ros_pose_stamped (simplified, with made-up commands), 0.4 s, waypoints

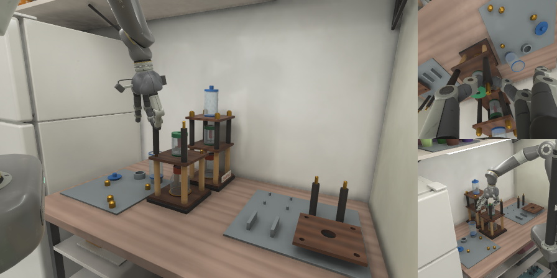R 492 347 298, 20 7 -98, 3 100 7, 15, tips 0 -20 175, 30 106 171, 0 18 177, -30 95 176. Base. Camera 187 -419 417, 56 80 -21, 82 -57 2
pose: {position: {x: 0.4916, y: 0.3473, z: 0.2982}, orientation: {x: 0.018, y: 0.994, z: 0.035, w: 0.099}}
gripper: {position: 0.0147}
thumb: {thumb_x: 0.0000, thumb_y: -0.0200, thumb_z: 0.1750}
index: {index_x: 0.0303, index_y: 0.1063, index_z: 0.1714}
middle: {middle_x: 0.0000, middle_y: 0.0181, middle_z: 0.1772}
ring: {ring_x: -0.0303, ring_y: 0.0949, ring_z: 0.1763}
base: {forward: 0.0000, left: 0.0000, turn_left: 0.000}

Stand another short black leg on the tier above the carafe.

pose: {position: {x: 0.4915, y: 0.3473, z: 0.2883}, orientation: {x: 0.017, y: 0.994, z: 0.035, w: 0.099}}
gripper: {position: 0.0004}
thumb: {thumb_x: 0.0000, thumb_y: 0.0060, thumb_z: 0.1626}
index: {index_x: 0.0303, index_y: 0.1082, index_z: 0.1701}
middle: {middle_x: 0.0000, middle_y: -0.0222, middle_z: 0.1547}
ring: {ring_x: -0.0303, ring_y: 0.0948, ring_z: 0.1764}
